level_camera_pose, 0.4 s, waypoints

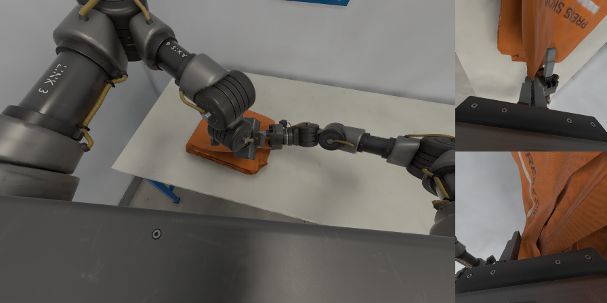R 91 526 358, -97 24 7, 24 97 -1, 43. L 99 447 288, 46 82 36, 16 -47 87, 3. Base. Head 5 60. Camera 646, 0 87 50, 100 0 0
R523631340403524507524597499043 L525612322546582536516453587003 B500500500 E500500

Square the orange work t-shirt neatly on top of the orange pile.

R523633339403524507524597499028 L525612322546582536516453587005
